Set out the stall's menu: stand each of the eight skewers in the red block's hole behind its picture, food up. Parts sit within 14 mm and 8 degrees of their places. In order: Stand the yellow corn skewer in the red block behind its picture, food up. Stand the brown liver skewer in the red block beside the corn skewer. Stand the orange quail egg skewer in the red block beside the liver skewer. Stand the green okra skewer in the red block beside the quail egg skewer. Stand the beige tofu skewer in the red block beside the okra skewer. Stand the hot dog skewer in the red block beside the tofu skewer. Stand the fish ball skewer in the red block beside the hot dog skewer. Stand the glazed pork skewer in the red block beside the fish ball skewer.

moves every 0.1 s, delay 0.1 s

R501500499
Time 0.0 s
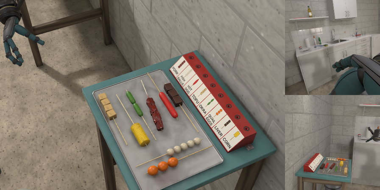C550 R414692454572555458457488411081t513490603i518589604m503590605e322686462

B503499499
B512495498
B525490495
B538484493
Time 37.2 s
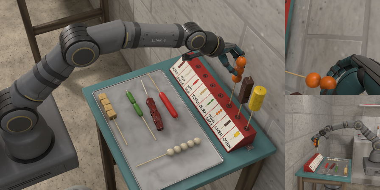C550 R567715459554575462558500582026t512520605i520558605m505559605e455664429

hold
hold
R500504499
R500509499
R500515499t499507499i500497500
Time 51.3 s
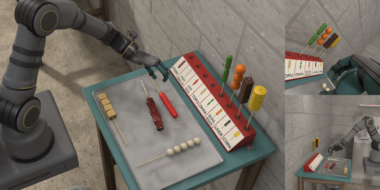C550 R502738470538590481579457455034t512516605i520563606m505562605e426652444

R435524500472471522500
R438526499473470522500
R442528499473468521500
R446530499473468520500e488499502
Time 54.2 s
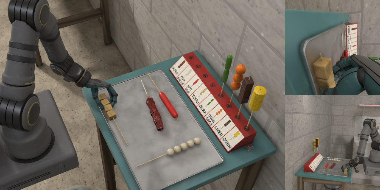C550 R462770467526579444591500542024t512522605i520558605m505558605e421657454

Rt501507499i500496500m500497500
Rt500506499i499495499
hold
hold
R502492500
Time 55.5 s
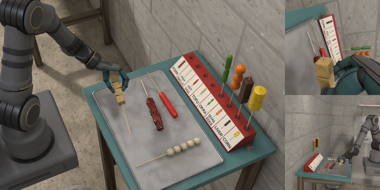C550 R476746471523585452597482515021t512523605i520556605m505557605e421649441

R557453509526530479500
R560455509527528478500
R562457509527527478500
R564460509528526478500
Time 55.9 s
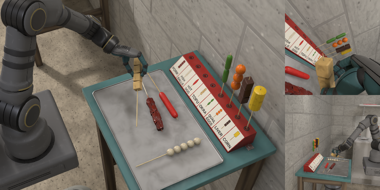C550 R495732474530590469589462474021t512523605i520556605m505557605e424650442

R565462508529525478500
R566467508530523478500
R566470507531523478500e521520518
R566474506532522478500t501505499i500498500m500498499
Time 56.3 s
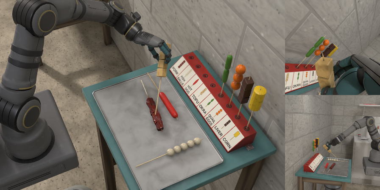C550 R516720478546588487566457439021t512523605i520556605m505557605e430655446

R565478505533521479500
R563483504535520480500
R561488502536519481500
R556493501534516483500
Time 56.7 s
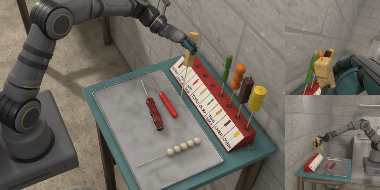C550 R537713480564577504539472412021t512523605i520557606m505557605e440663451

R551498500529513486500
R540501500520509491500
R529503500512505495500
R516502500
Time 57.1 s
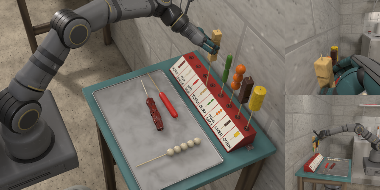C550 R553711481575564515523496403021t512523605i520557606m505557605e449673452

hold
hold
R501500499
hold
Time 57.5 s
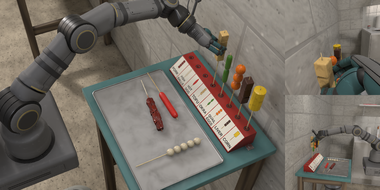C550 R556712481576562517522499403021t512523605i520557606m505557605e450674452

hold
R499504500501500499500
R499507500
R499511500
R499511500501500499500
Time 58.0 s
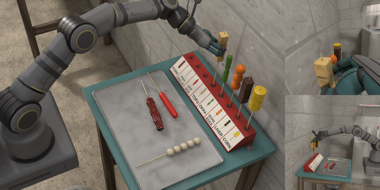C550 R556714481577561517522499402021t512523605i520557606m505557605e450675453

R500508499
hold
R500501499
hold
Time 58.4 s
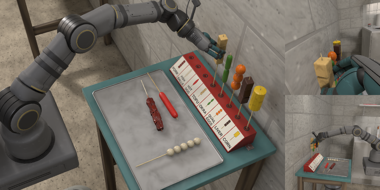C550 R556716481577561518522500403021t512523605i520557606m505557605e450675453

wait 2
R500504499
R500509499
R500515499
R500518499
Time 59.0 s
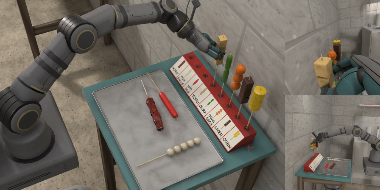C550 R556718481577561517522500402021t512523605i520557606m505557605e450675453

R500519499
R500517499
R500513499
R500508499t501504499
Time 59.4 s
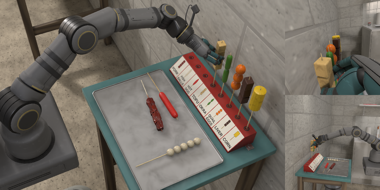C550 R556724481577561517522500402021t512523605i520557606m505557605e450677454

R500504500t500501500i500499500m500499500
Rt500499500i500501500m500501500
Rt500499500i500502500m500502500
R501501499t500498500i500502500m500502500
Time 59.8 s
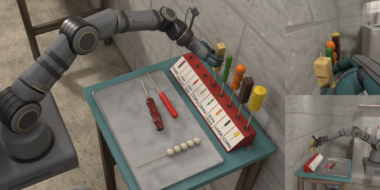C550 R556725481577561517522500402023t513522605i520557606m505558605e451678454

R501500499t500497500i500503500m500503500
Rt500495500i500505500m500505500
Ri500504500m500503500
hold
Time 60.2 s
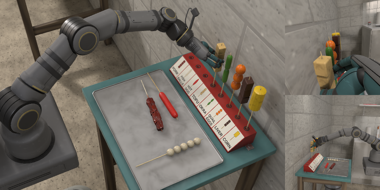C550 R556725481577561517522500402031t512518605i520562606m505562605e451678454

hold
hold
Ri500499500
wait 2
R495498498
R489497497e489488502
R482497495498497499500
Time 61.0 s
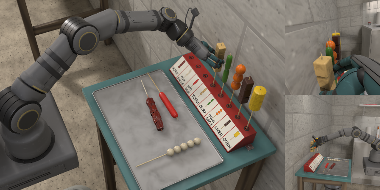C550 R555725481577561517522500403033t512516605i520562606m505562605e450676454

R477499493495493497500
R476502492490487495500
R476505491486480493500
R476509491483475493500
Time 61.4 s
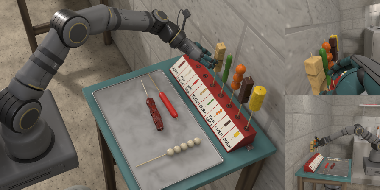C550 R548725479578559520530493405033t512516605i520562606m505562605e441668455

R476512490482471494500t500501500i500498500
R476515490483470497500t500502500m500498500
R478516489484470500500
R479517490486472502500
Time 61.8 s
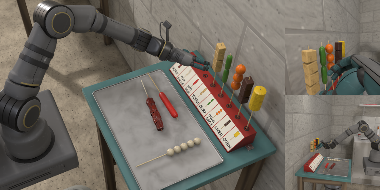C550 R541728477574559533557473422031t512517605i520561606m505561605e433662454

R481518490487473504500
R482518491489474505500
R484518491490474506500
R484518492492474507500
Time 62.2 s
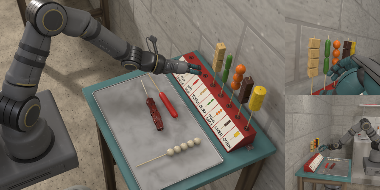C550 R533735474558568545579466450030t513518605i520560606m505560605e433658449

R484518493494474507500
R485518493495475508500
R486518494496475508500
R488518494497475508500
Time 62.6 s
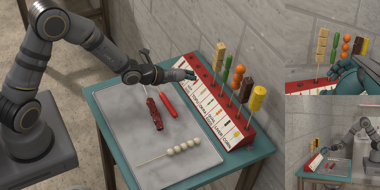C550 R528740472541574553591470472030t513518605i520560606m505560605e438655440

R489519494498475509500
R490519494499476509500
R490519494500476509500
R490519494501475509500
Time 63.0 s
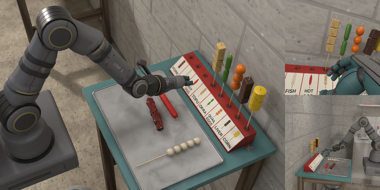C550 R524747471519578559598478498030t513518605i520560606m505560605e444655432

R491520494502474510500
R491522494503473510500
R491523494504474510500e528523491
R490523494504478509500
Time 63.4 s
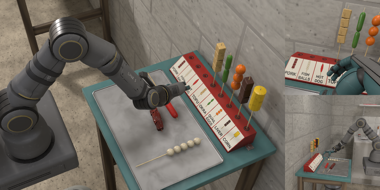C550 R521753469494578563596487525030t513518605i520560606m505560605e453661426

R490522494503484507500
R493516496502491504500
hold
hold
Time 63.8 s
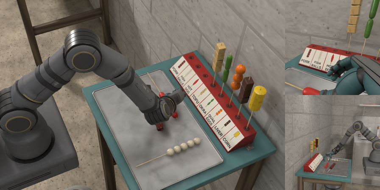C550 R517759468477574563591493541030t513518605i520560606m505560605e458666426

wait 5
R499500500
hold
hold
hold
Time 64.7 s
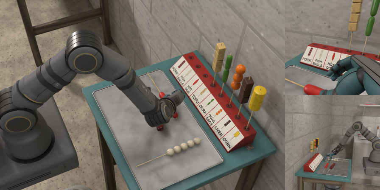C550 R517760468477574563591493541030t513518605i520560606m505560605e458666426

R501505500
R501511500
R501519500
R500524501
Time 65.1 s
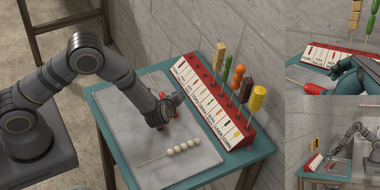C550 R517763468477574563591493541030t513518605i520560606m505560605e460668426

R500524501
R500520500
R500512500
R500506499
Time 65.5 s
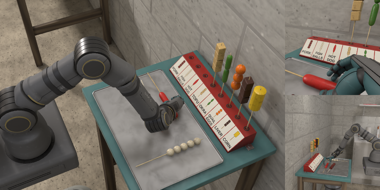C550 R517770468477574563591493541030t513518605i520560606m505560605e463673427

hold
Rt500503500i500496500m500497500
R500500500t500505500i500493500m500495500
R500500500t500505500m500495500
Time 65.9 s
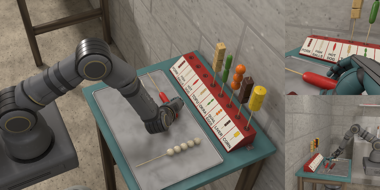C550 R517770468477574563591493541024t513520605i520557606m505558605e463673427

Rt500505500i500493500m500495500
Rt500505500i500493500m500495500
Rt500500499i500499499m500497500
Rt500505498i499496498m500499499
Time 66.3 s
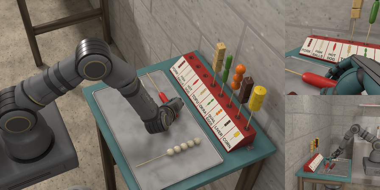C550 R517770468477574563591493541019t513522605i521552606m505554606e463673427

Rt501509497i499496498m500498498
Rt501509498
hold
Rt501507499
hold
